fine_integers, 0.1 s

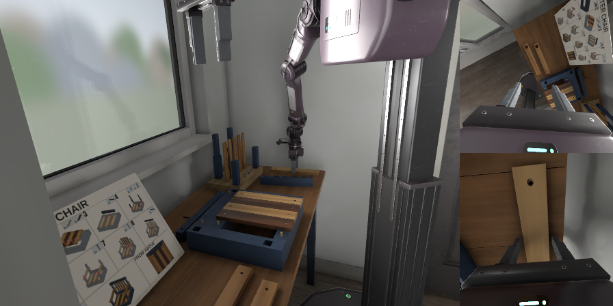R -6 -609 20, 0 0 -100, -56 -83 0, 63. L 503 237 575, 0 -1 -100, 43 -90 0, 63. Base. Camera 559 696 546, -15 -95 -29, -98 18 -7
-637,-60902,1983,-29998,9196,28,6336,50285,23652,57532,30592,6927,-23,6336,0,0,0

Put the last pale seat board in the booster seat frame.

-551,-60966,2004,-30066,9138,42,6336,50302,23629,57519,30588,6922,-29,6336,-6,4,2
